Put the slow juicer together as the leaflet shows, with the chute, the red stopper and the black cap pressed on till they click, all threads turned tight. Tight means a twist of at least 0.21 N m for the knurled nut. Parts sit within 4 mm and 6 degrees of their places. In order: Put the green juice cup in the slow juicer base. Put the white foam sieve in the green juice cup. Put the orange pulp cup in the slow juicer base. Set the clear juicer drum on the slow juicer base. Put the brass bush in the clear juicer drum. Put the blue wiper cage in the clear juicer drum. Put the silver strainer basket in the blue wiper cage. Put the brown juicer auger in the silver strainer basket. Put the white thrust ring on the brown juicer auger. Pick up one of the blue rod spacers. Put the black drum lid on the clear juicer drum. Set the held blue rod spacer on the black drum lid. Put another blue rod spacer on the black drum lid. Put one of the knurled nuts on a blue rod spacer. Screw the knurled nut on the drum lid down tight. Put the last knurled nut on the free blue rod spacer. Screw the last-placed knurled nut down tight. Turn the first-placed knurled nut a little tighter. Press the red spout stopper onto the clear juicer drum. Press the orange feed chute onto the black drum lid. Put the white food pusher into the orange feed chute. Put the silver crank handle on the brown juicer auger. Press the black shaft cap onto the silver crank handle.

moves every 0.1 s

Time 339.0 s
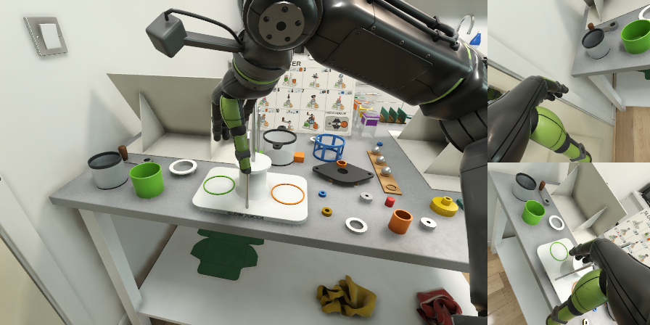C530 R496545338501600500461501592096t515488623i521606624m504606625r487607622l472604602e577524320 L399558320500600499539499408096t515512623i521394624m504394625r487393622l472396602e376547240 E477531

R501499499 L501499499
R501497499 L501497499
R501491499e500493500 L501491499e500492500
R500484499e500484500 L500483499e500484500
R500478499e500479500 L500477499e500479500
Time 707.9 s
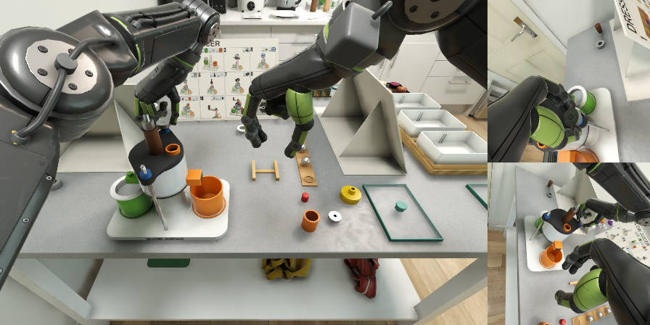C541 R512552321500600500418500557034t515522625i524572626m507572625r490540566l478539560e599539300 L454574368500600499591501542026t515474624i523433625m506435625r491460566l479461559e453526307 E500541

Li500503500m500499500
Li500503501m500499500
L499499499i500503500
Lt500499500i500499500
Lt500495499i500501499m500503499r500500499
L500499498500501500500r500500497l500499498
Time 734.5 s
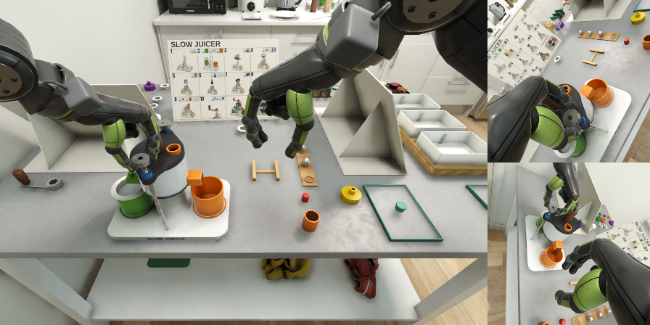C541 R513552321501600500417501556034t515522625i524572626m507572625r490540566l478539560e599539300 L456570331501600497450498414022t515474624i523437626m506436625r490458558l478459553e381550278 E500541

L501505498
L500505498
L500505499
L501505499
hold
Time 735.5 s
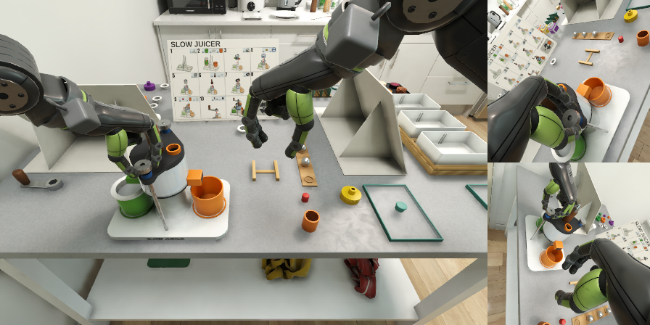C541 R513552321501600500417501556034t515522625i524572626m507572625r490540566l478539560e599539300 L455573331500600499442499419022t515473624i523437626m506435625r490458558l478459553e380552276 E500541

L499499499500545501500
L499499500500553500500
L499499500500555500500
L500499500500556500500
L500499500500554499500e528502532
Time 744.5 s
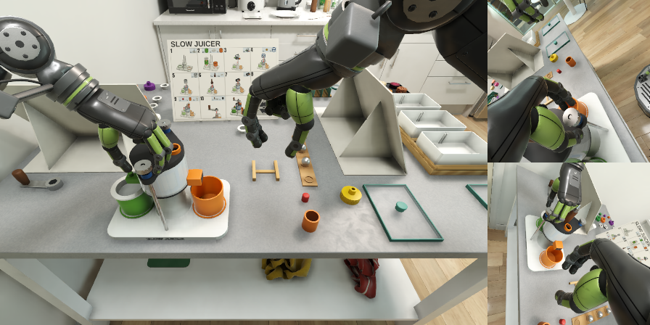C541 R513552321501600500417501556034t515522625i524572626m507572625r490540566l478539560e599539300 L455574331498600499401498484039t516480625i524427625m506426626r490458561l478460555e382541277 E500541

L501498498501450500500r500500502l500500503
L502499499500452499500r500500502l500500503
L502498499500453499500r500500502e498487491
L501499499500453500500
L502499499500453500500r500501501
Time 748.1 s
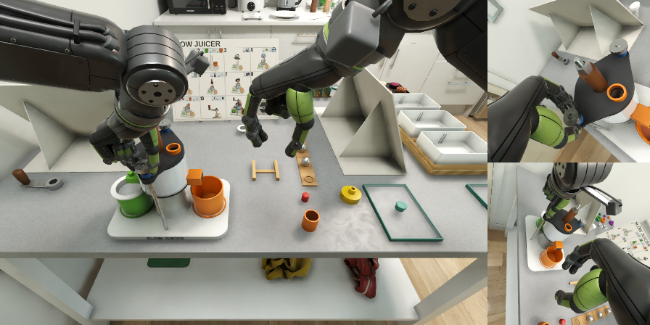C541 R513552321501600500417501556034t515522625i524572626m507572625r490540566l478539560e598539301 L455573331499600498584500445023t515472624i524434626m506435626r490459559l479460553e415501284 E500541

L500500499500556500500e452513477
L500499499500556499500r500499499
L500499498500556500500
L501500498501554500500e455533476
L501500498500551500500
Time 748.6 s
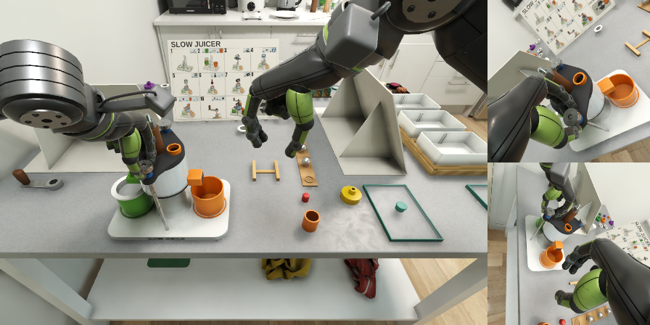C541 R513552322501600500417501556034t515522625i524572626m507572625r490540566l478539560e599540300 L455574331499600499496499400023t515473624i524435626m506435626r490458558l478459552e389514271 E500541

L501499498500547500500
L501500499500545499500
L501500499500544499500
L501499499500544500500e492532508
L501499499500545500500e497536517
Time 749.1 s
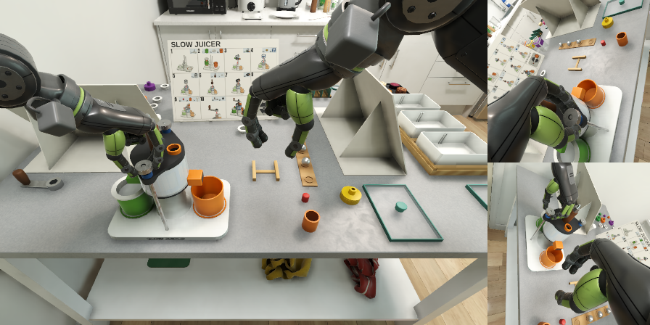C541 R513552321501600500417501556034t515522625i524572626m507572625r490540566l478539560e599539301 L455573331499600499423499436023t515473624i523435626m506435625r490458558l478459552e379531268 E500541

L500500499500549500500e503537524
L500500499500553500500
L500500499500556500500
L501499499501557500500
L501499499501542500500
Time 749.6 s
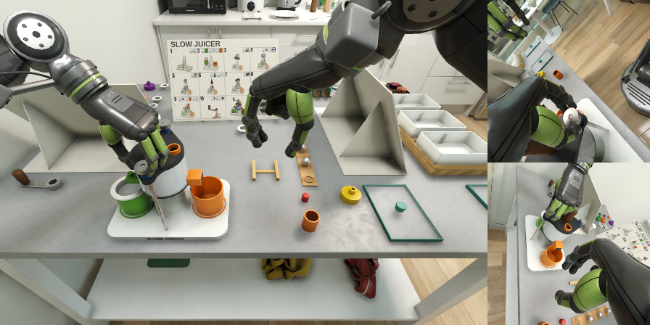C541 R513552321501600500417501556034t515522625i524572626m507572625r490540566l478539560e599539300 L455573331500600500404500529023t516473624i524435626m506436625r490458558l478459552e386542284 E500541

L501499499500519500500t499493499i500504499m500504499
L500499498500505501500
Lt499494499i500503499m500502500r500500501l500500501
hold
Lt501497499i500501499m500501499
L500499499500499500500t501500500i500499500m500500499r500500499l500500499
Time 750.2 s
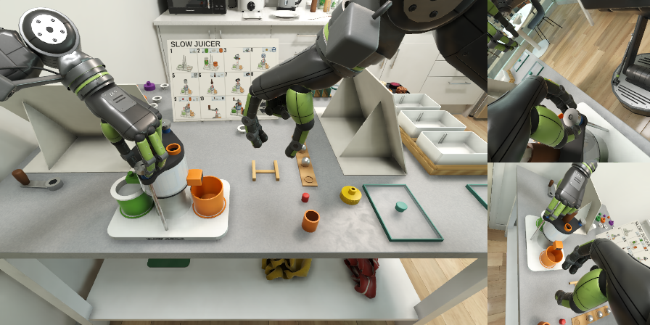C541 R513552321501600500417501556034t515522625i524572626m507572625r490540566l478539560e599539300 L455573331499600500407500538023t514473625i524435625m506435626r490458559l478459553e389542287 E500541

L500499499500497500500t500502500i500498500m500498500
L500499499500495500500t500504500i500496500m500496500
L501499499500491500500t500509500i500492500m500491500r500500502l500500502
L501499498501484500500t501506500l500500502e491497489
L501499498501471500500m500496500r500501506l501503504
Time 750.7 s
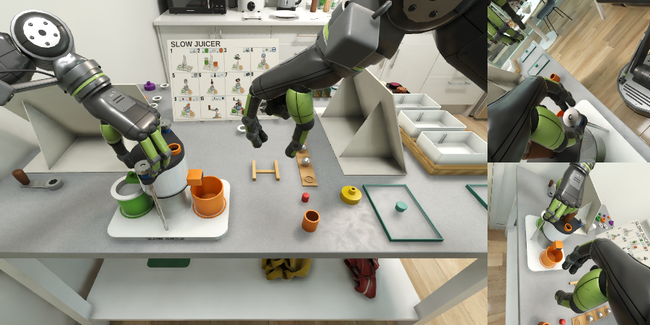C541 R513552321501600500417501556034t515522625i524572626m507572625r490540566l478539560e599539300 L455573331500600499404500527037t514480625i524428625m506428626r490458559l478459553e387542284 E500541

L500499498500456500500i500499500l501501503
L500499498500449500500t500499500r500501505l500500503e480494470
L500498499501450500500r500500502l500500503
L501498499501452500500r500500502
L502499499500453499500l501501502
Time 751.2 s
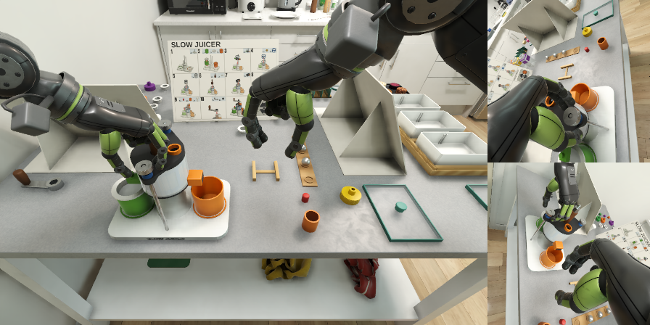C541 R513552321501600500417501556034t515522625i524572626m507572625r490540566l478539560e599540301 L455574331498600500420498440039t515480625i524426625m506426626r490459565l478461559e379539271 E500541

L502499499500453499500e503485497
L502499499500453500500
L502498499500452500500
L502498499500450500500
L501499499500447501500e532471529
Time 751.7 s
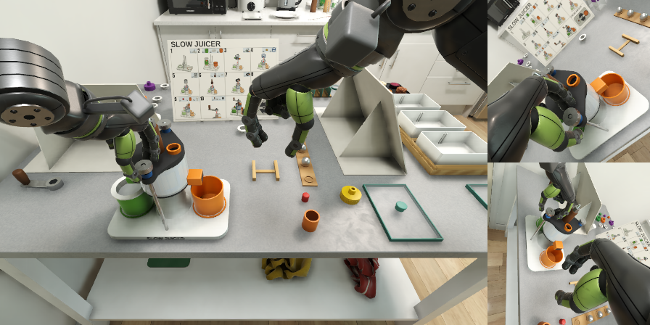C541 R513552322501600500417501556034t515522625i524572626m507572625r490540566l478539560e599539301 L455573331500600499487499401039t515480625i524426625m506426626r490459566l479461559e384530275 E500541

L501499499500444501500
L501498500500443501500e546470531
L502499499499444501500e551463522
L502499499499444501500e555456512
L501498499500444501500e556460507
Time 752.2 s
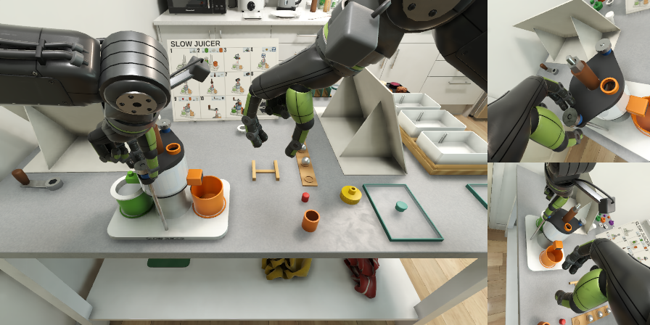C541 R513552321501600500417501556034t515522625i524572626m507572625r490540566l478539560e598539300 L455573331500600499584499446039t515480625i524426625m506426626r490459566l479461559e408511288 E500541

L500498499500444501500e548475508
L500499499500444500500e542486508
L499499500500445500500e533494509
L500498500500460500500e522498507
L500499499500482500500
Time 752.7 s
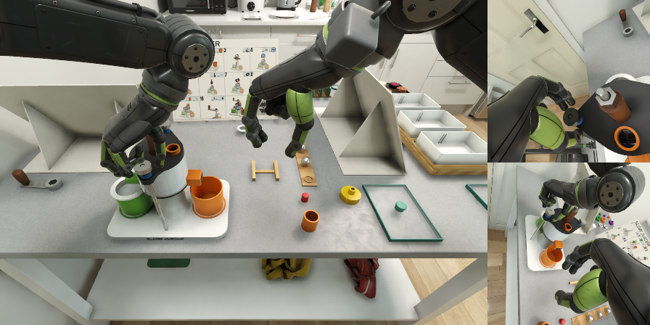C541 R513552321501600500417501556034t515522625i524572626m507572625r490540566l478539560e598539300 L455573331499600499592501539039t515480625i524426625m506426626r490459566l479461559e428503291 E500541

hold
hold
Lt500498500i500502500m500502500
Lt500494500i500505500m500506500
Li500505500
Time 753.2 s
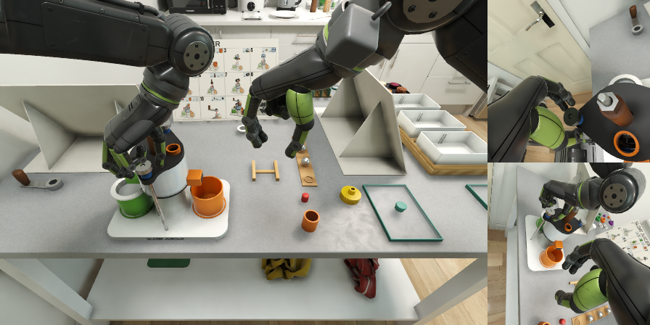C541 R513552321501600500417501556034t515522625i524572626m507572625r490540566l478539560e598539300 L455573331499600499591501542035t515478625i524428625m506428626r490459566l479461559e428503292 E500541

Lt500495500i500505500m500506500
Lt500495500i500505500m500506500
Lt500495500i500505500m500506500
Lt500498500i499506500m500500499
Lt500496498i499502499m500503498
Lt500492498i499503499m500505498r500500497l500500498
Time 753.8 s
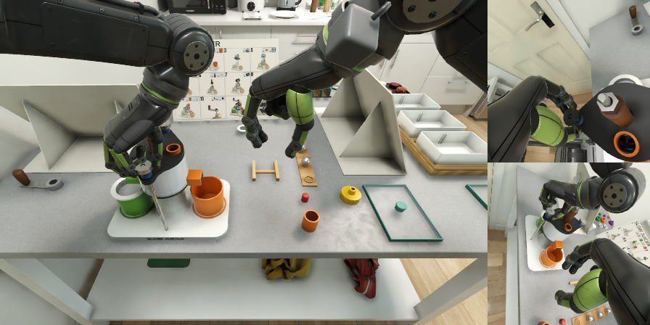C541 R513552321501600500417501556034t515522625i524572626m507572625r490540566l478539560e598539300 L455573331499600499591501542024t515473625i524434626m506434626r490459566l479461559e428503292 E500541

L500499499500505500500t500493498i499502499m500505499l500500497
L500499498500512500500t500495499m500504499
L500499498500526500500r500500497l500500498
L500499499500543500500i500503499l500499498
L499499499500554499500t500494499r499500497e474495483
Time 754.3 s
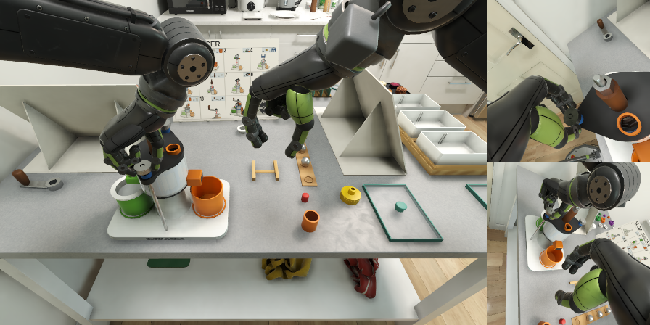C541 R513552321501600500417501556034t515522625i524572626m507572625r490540566l478539560e598539300 L455573331499600499600501504023t515472624i523433626m506435625r491459562l479461556e424502289 E500541

L500499499500557499500r499499498l500499498
L500499499500556500500t500493498r500499498
L500499499500556500500i500504499r500499498l500499498e455511478
L500499499500556500500m500504499r500499498
L501499499501556500500e449527475
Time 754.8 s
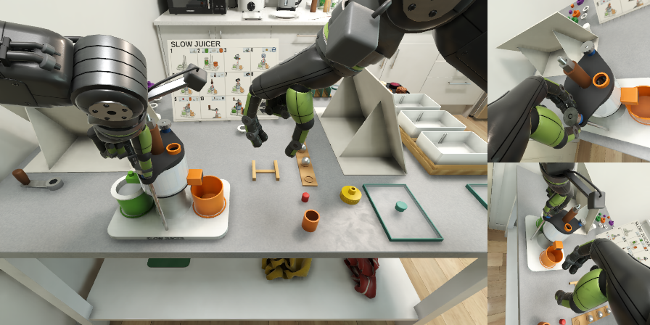C541 R513552322501600500417501556034t515522625i524572626m507572625r490540566l478539560e599539301 L455573331499600498552499415023t515472624i524434625m506435625r490458558l478459553e401506277 E500541

L501499499501555500500i499504499
L501499499500552500500t501494499i499503500m500503499e459534478
L501499499500549500500t501495499m500502499
L501499499500546500500t501494499r500500501l501500501
L501499499500544499500t501493499i500503499m500503499
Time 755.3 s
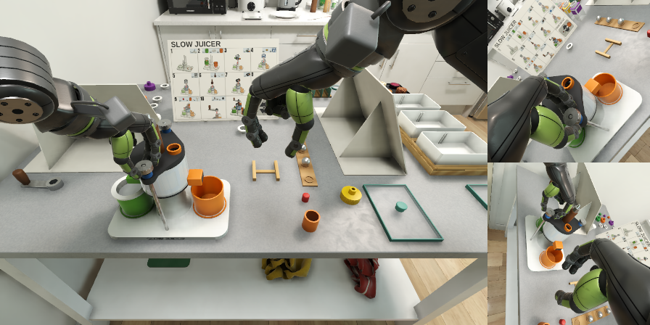C541 R513552322501600500417501556034t515522625i524572626m507572625r490540566l478539560e599539300 L455574331499600499461498408023t515472624i524434626m506435625r490458558l478459553e382523267 E500541

L501499499500544500500e489530503
L501499499500545500500r500500499l500500499e494535513
L501499499500547500500t500492498e500537521
L501500499500550500500
L501500499500553500500
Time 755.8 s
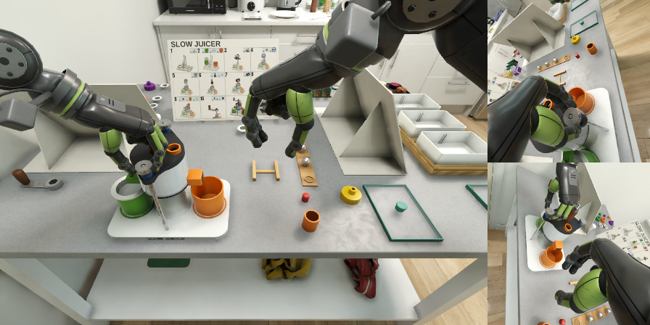C541 R513552321501600500417501556034t515522625i524572626m507572625r490540566l478539560e599539300 L455574331499600499405499470022t516472624i524434625m506435625r490458558l478459552e381539274 E500541

L501499498500555500500
L501499498500551500500
L501499499500531500500
L501499498500511500500
hold
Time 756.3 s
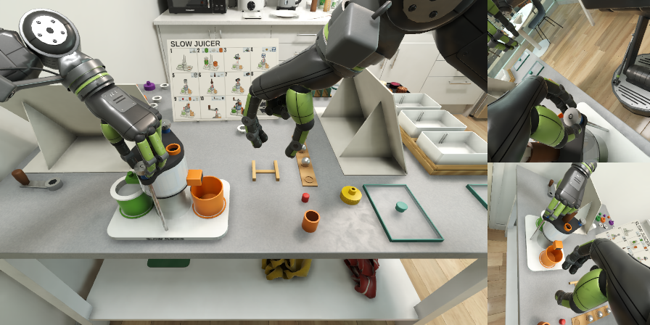C541 R513552321501600500417501556034t515522625i524572626m507572625r490540566l478539560e599539300 L455574331500600499407500537022t515472624i524434625m506435625r490458558l478459552e389542287 E500541

hold
Lt501495499m500502499
L501499499501499500500t500499500i500501500m500501500
L501499499501496500500t500501500i500498500m500499500
L500499498500493500500t500503500i500496500m500496500
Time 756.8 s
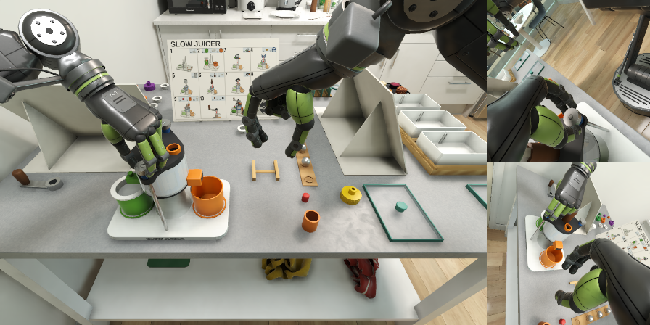C541 R513552321501600500417501556034t515522625i524572626m507572625r490540566l478539560e599539300 L455574331500600500407500536024t515473625i524434625m506435626r490458558l478459552e389542286 E500541

L500499498500488501500t500505500i500494500m500493500
L500499499500480501500t501507500i500494500m500491500r500501504l500500503
L500499499500465500500t500505500m500495500l500501503
L500499499501452500500e478495469
L501498498501449500500r500500502l500500502
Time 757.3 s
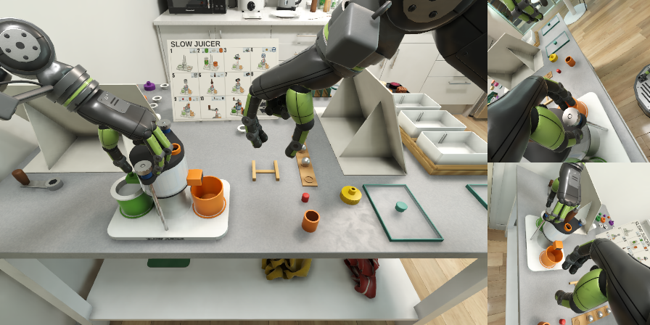C541 R513552321501600500417501556034t515522625i524572626m507572625r490540566l478539560e599539300 L455574331498600499401498484039t515480625i524426625m506426625r490459562l478460555e382541277 E500541

L501498498501450499500r500500502l500500502
L502499499500452499500r500500502
L502499499500453500500r500500502l500500502e498488492
L502499499500453500500r500500502
L502498499500453500500
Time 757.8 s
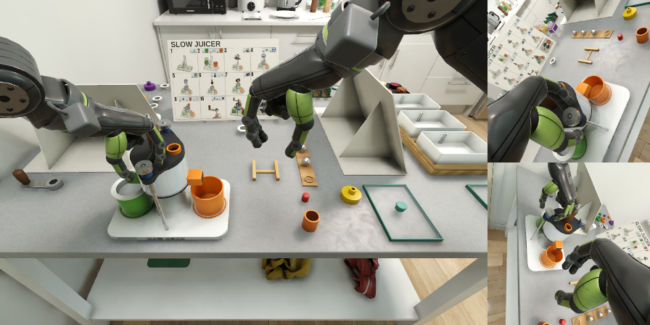C541 R513552322501600500417501556034t515522625i524572626m507572625r490540566l478539560e599539301 L455574331499600499451498413040t515481625i524426625m506426625r490459565l478460558e379536270 E500541

L501498499500452500500r500501501e518477517
L501499499500448501500r500501501l501501501
L501499499500445501500
L502499500500444501500e542472533
L502499500500444501500e548467528
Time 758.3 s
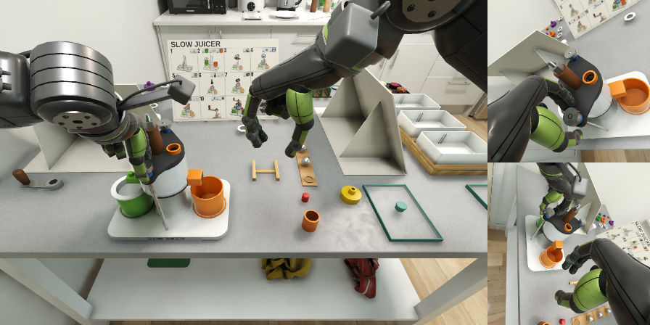C541 R513552322501600500417501556034t515522625i524572626m507572625r490540566l478539560e599539301 L455574331500600499545499410040t515481625i524426625m506426625r490460566l479461559e394522283 E500541

L502499499499444501500e553458517
L501498498499444501500e556456509
L500497498500444501500e553466507
L500498499500444501500e547479508
L500499500500445500500e539490509
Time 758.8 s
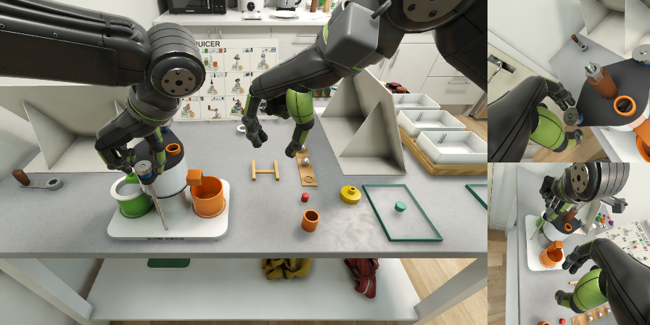C541 R513552321501600500417501556034t515522625i524572626m507572625r490540566l478539560e598539301 L455573331499600499600501494040t515481625i524426625m506426625r490460566l479461559e420504290 E500541

L500499500500449500500e529497508
L499499499500468500500
L499499499500489500500
hold
hold
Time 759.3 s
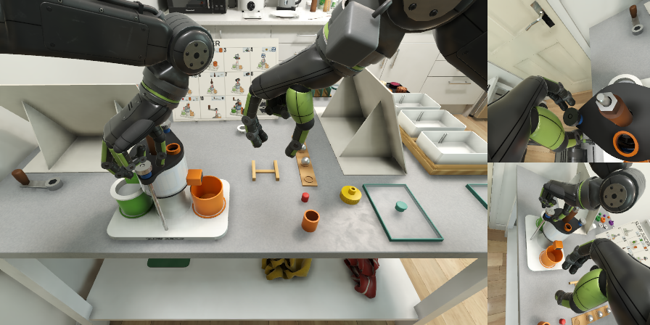C541 R513552321501600500417501556034t515522625i524572626m507572625r490540566l478539560e598539300 L455573331499600499591501542040t515481625i524426625m506426625r490460566l479461559e428503292 E500541

Lt500494500i500505500m500505500
L500500499500500500500
Lt500495500i500505500m500505500
Lt500495500i500505500m500505500
Lt500495500i500505500m500505500
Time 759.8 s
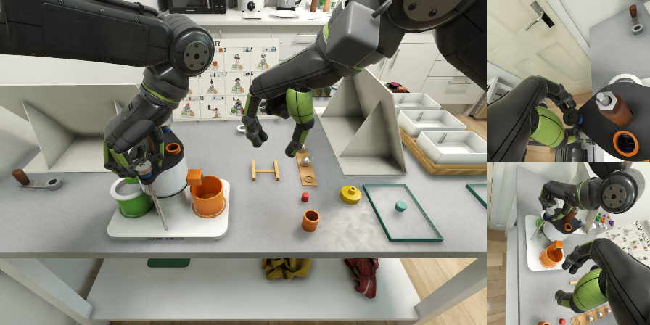C541 R513552321501600500417501556034t515522625i524572626m507572625r490540566l478539560e598539300 L455573331499600499591501542027t515474625i524432625m506432626r490460566l479461559e428503292 E500541

Lt500495500i500503500m500505500
Lt500499500m500501500
Lt500495498i499503499m500502498r500500499
L500499499500501500500t501492498i499504499m500504498r500500497l500500497
L500499499500508500500
L500499499500517500500i499505499r500500497l501500497
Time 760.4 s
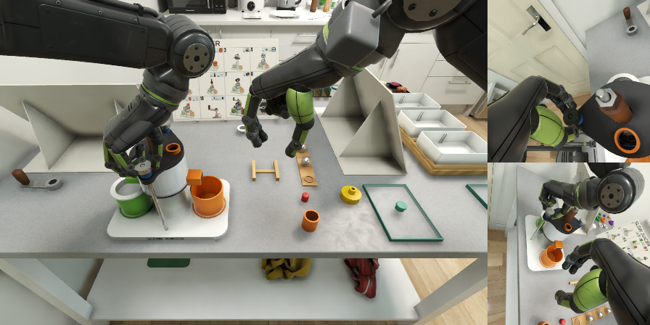C541 R513552321501600500417501556034t515522625i524572626m507572625r490540566l478539560e598539300 L455573331499600499594501534023t515472624i524434626m506434625r490460563l479461557e427503292 E500541

L500499499500533500500r500500497l501499498e490493490
L500499499500549499500t500493498r500500497l501499498
L500499499500556499500
L500499499500556500500r500499498l500500498e463500481
L500499499501556500500
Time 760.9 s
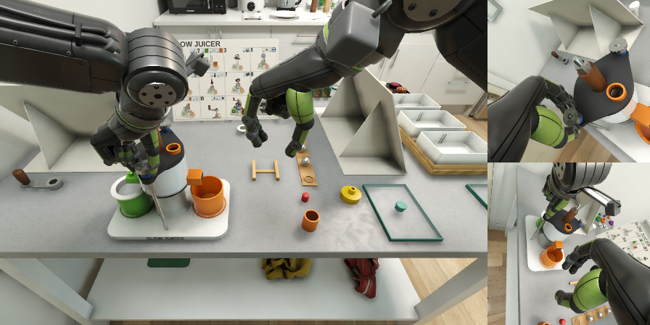C541 R513552321501600500417501556034t515522625i524572626m507572625r490540566l478539560e599539301 L455574331499600498584500445023t515472624i524434626m506435625r491460560l479460554e415501284 E500541

L500499499500556500500e452513477
L500499499500556500500r499499498l500499499
L500499499500556500500e449529474
L500499498500553500500
L501499498500550500500
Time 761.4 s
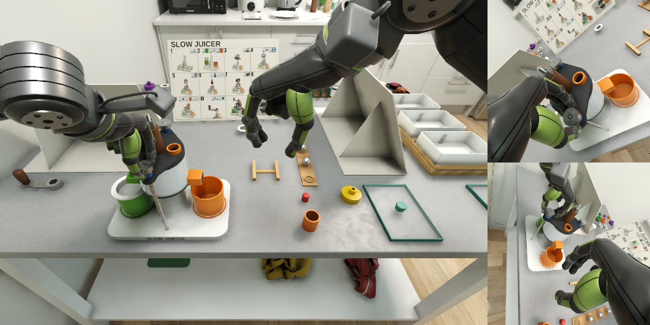C541 R513552322501600500417501556034t515522625i524572626m507572625r490540566l478539560e599539301 L455574331499600499497499400023t515472624i524434626m506435625r490459558l478459552e390514271 E500541

L501499499500548499500e472531483
L501499499500546499500
L501499499501544500500e485530498
L501499499501543500500e490535508
L501499499500544500500e496536516
